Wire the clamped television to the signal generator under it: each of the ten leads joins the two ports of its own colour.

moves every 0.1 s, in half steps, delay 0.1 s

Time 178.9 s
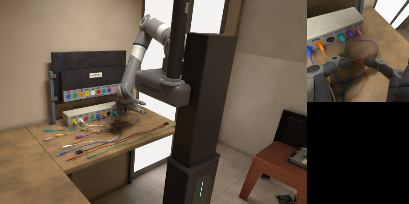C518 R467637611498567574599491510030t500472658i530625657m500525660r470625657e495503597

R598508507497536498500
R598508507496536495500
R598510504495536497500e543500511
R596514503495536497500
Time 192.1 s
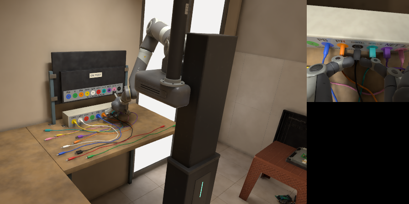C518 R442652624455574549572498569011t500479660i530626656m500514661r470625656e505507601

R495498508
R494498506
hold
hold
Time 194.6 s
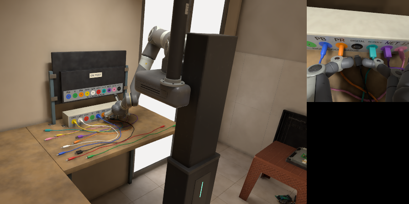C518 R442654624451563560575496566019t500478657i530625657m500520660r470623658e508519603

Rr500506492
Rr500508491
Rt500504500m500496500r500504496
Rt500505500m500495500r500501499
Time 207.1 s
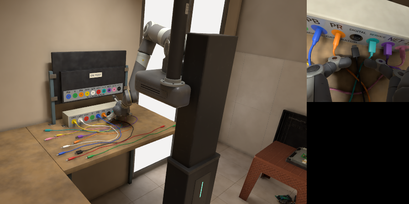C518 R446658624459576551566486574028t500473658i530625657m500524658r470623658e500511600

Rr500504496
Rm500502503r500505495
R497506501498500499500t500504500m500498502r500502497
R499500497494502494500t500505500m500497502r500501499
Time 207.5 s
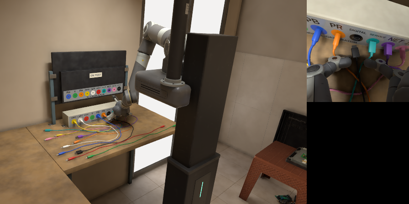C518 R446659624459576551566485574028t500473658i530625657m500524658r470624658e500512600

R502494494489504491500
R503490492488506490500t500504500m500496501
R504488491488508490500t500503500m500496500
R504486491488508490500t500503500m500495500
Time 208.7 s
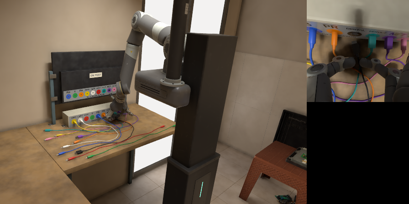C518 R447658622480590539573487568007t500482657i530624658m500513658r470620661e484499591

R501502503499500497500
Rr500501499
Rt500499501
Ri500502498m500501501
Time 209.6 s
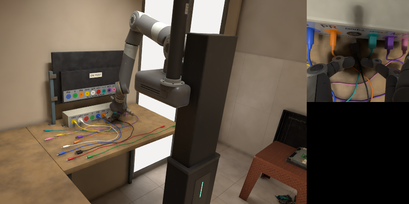C518 R447659622481591538573487567013t500481658i530623659m500517660r470625657e481500590

R501512503
hold
Ri500502498
Rt500500499
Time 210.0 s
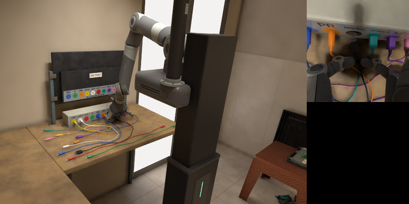C518 R447660623481591538573487567013t500481658i530623659m500517660r470625657e481501590

hold
Rt500505499m500496500
Rt500505500m500495500
Rm500495500
Rt500504500m500495500
Rt500504500m500495500
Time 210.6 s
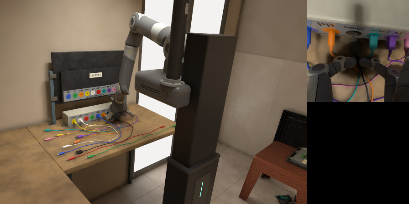C518 R448660623482591538573486567005t500484658i530623659m500513660r470625657e481501590

Rt500504500m500495500
R501500498t500504500m500495500
R509496494497502498500t500504500m500495500
R518488488493502496500t500504500m500494500
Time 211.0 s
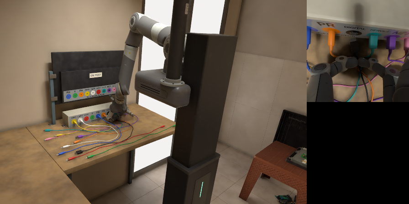C518 R448660623482591538573486567000t500488658i530623659m500509660r470625657e481501590

R526476481491502492500t500505499
R530470479490502489500t500502498m500496497
R519480486493500493500t500506496i500499500m500490494r500496503
R505494496t500510493i500496504m500485490r500493506
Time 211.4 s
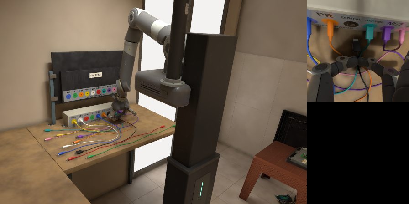C518 R453656619487594533573487567000t500489660i530622659m500507662r470625657e479494587

Ri500493506m500484489r500493506
Ri500493505r500492506
Ri500493505m500484490r500492506
Ri500493505r500492506
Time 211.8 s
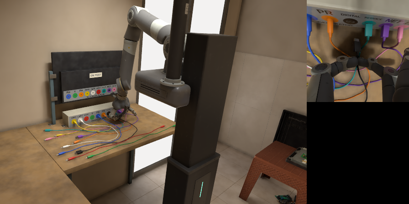C518 R454655618488594531573487567000t500489659i530615665m500507662r470617663e479493586

Ri500492505r500492505
R503498499r500492505
R509484497r500492505
R516470494498504499500i500496502r500492504
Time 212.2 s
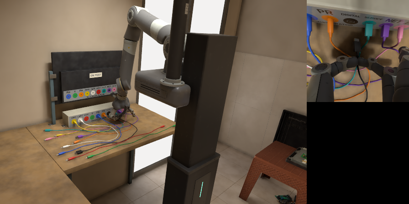C518 R454655618488594531573487567000t500489659i530605672m500507662r470606671e479492586

R527466496499516497500i500496502
R535470501498526496500i500496502r500496502
R541478507498530496500i500496502r500495502
R547488512498532496500i500496502
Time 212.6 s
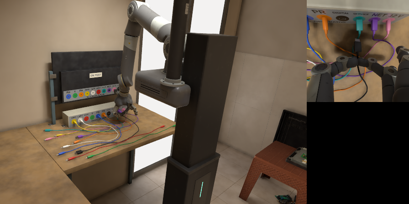C518 R461648618494595532581486556000t500489659i530601674m500507662r470599674e478485582

R552498515498534496500i500496502
R554504516495534497500
R554508516495532497500i500498501
R558512517498532496500i500498500
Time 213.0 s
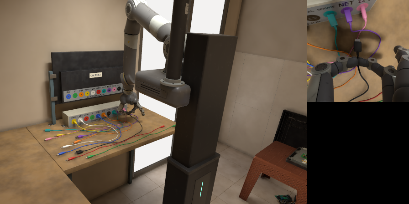C518 R471647620503595530592486537000t500489659i530597675m500507662r470595676e476484581

R559516515498532496500
R558518514497532498500i500498500
R558518514497532498500
R559518512495532497500
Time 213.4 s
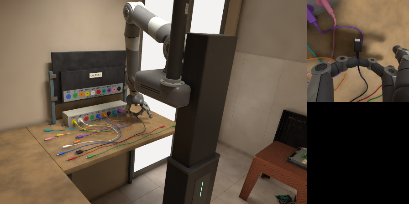C518 R484651624512596525598485513000t500489659i530595676m500507662r470595676e473489581

R554520512495532497500
R550520511497532498500
R544524512497532498500
R537526512496530499500
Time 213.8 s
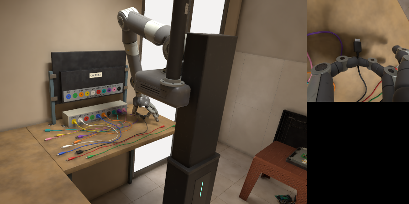C518 R497655626519597518598483489000t500489659i530594676m500507662r470595676e466498578

R522528510498520499500
R512524508
R507514504500502500500
hold
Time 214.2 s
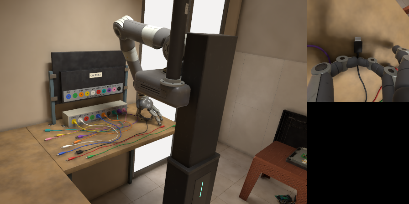C518 R503661629521597513595482474000t500489659i530594676m500507662r470595676e462508577

R500502500
hold
Ri500501500
Rt500504495i500508497m500492493r500506497
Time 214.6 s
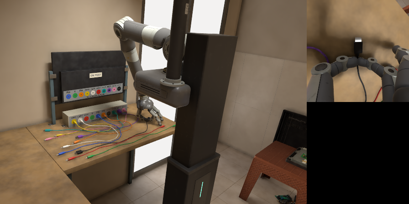C518 R503661629521597513595482474000t500489659i530594676m500507662r470595676e463509578

Rt500492499i500517491m500507497r500519490
Rt500485500i500522487m500517498r500522487
Rt500483501i500520486m500519500r500520486
Rt500485502i500515488m500514501r500512490
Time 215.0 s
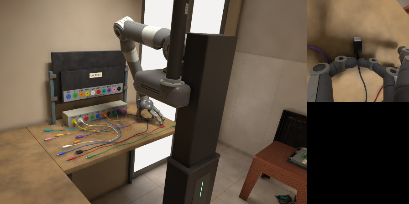C518 R503662629521597513595482474004t500484657i530609669m500512659r470611668e463509578

Rt500488502i500509493m500506501r500509492
Rt500490502m500501500
Rr500503498
Rt500493502
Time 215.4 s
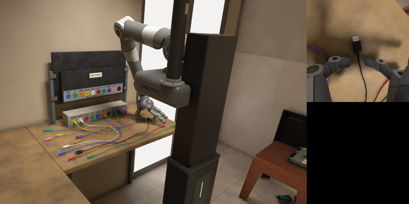C518 R503661629521597513595483474030t500472657i530625657m500525660r470624657e463508578

Rt500495502
hold
R497500501
R497488501t500497503
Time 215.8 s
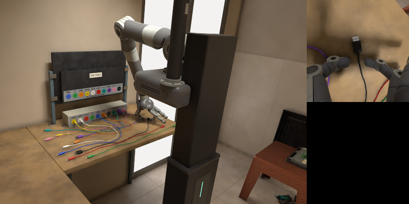C518 R503661629521597513595483474032t500470657i530625657m500525660r470625657e463508578

R498478499t500498503
R499480494508496498500t500503500
R499488490517492497500t500505499
R502488489520492494500e573446545
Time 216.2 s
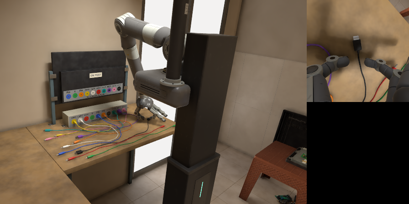C518 R502658628521596517595483475033t500469659i530625657m500525660r470625657e464504578

R499486490520492494500e590450552
R493486493521490497500e585466546
R495484492522490495500e557486530
R494484491527490496500e530498517
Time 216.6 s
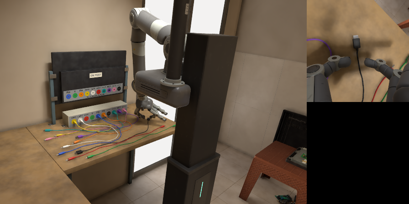C518 R502654627523591534596483479030t500472658i530625657m500525660r470625657e481494588

R493484488528488497500
R494486487528488497500
R496484488528488497500
R496484488530488498500
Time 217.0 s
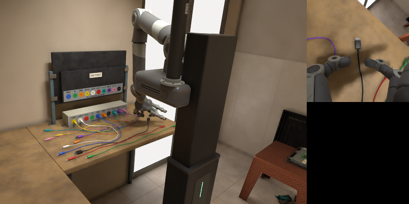C518 R501650624522581554598484484030t500472658i530625657m500525660r470625657e484495590

R497490491523492498500
R498496496
hold
R502500501501500498500
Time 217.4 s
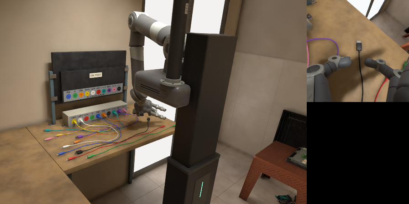C518 R500648623520574565598485487030t500472658i530625657m500525660r470625657e479499588

hold
hold
R507512514500498500500
R518528535500494500500
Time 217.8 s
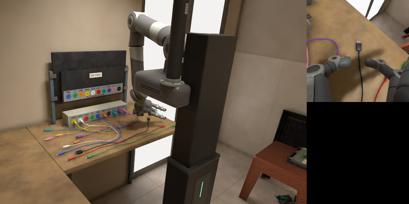C518 R500648624520573565598485487030t500472658i530625657m500525660r470625657e479499588

R522538543500492500500
R518538538499494502500
R512532529499496502500
R510528521
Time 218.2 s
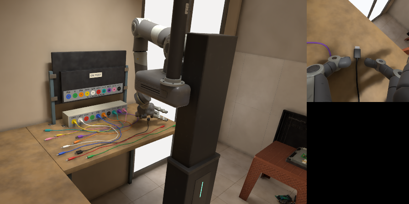C518 R504657632517574566599485492030t500472658i530625657m500525660r470625657e484507593

R507518512
R502506504
hold
hold
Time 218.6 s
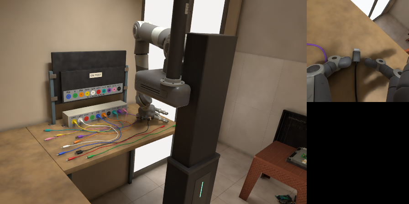C518 R505660635516574566599485493030t500472658i530625657m500525660r470625657e486510594

R498502499t500499500
R497506501502504501500t500504500m500495500
R496510499502510501500
R497508498t500504500m500495500
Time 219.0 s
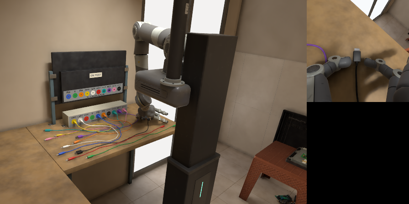C518 R505660635517573566599486490026t500473658i530625657m500523660r470625657e485511594

Rt500503500m500495500
Rm500495500
Rt500502500m500495500
R504506498499500497500t500503501m500501500
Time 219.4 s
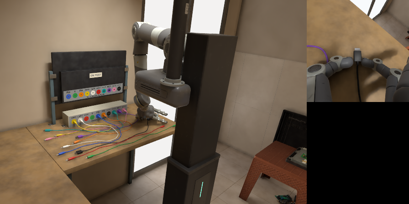C518 R504661635518573566598486488018t500477657i530625657m500518660r470625657e484512594

Rt500504501
Rt500504501
R504504498t500504501
R506498499t500504500
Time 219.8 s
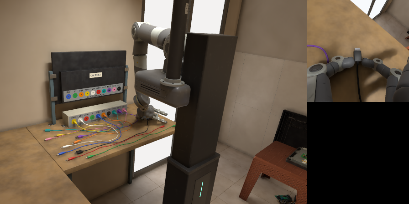C518 R504661635518573566598486488016t500480657i530625657m500519660r470625657e484512594

R506490499t500501499m500495498
R503482499t500501499i500498502m500494498r500498502
R501480498t500501499i500497503m500493498r500497503
R500488500t500503498i500496504r500496504
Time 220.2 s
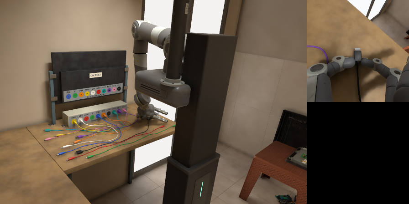C518 R504658634519573565598485488013t500481658i530624658m500517660r470624658e484510593

R499496502t500505497i500495504m500494497r500495504
Ri500495504m500493496r500495504
Rt500506497i500496503m500491496r500496503
R498498499
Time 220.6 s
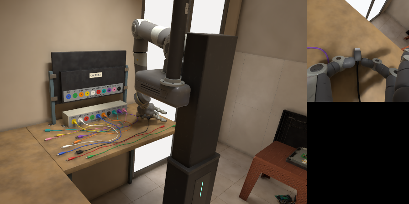C518 R504657634519573566598485488013t500481658i530615665m500517660r470615665e484508593

R493484496t500507497i500500499m500490495r500500499
R484470495499496502500
R466466490501484503500t500508496i500501499m500488494r500501499
R449468483501476506500
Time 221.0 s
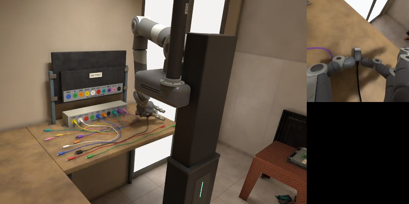C518 R500652633514573566599486494012t500481658i530609669m500517660r470609669e484503592

R432472480501472506500t500509495i500503498m500486493r500503498
R420476479499470504500
R414482475498468506500t500510494i500503498m500485492r500503498
R414486475498466506500t500511494m500484492r500501499
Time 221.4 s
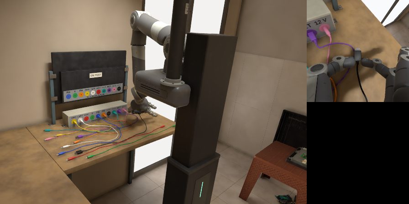C518 R485647629499574568599490513012t500481658i530610669m500517660r470610669e482498590

R414490475498466506500m500483491r500501499
R413496472498468506500t500512493i500501499
R413504472498468506500i500502499m500482490r500504497
R414512475498466506500i500502498m500481489r500506496
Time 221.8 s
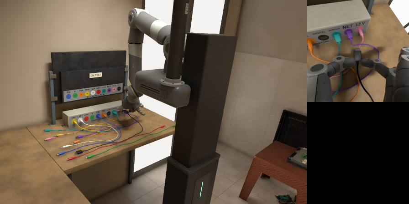C518 R465645623479574564592494538012t500482658i530610669m500517660r470607671e479495587

R421520482497468505500t500513492i500504497m500480488
R432526491497472505500i500502498
R447528504498480503500t500514492i500498501m500479488
R464528512499488502500
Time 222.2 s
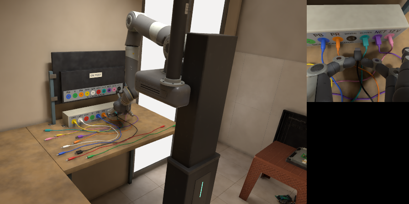C518 R447651620462574556581498559012t500482658i530612667m500517660r470613667e477501587

R480514509t500515491i500495503m500478487
R494504501i500495503m500477486
Rt500515490i500495503m500476485
Rt500514491i500493504m500478487r500498502
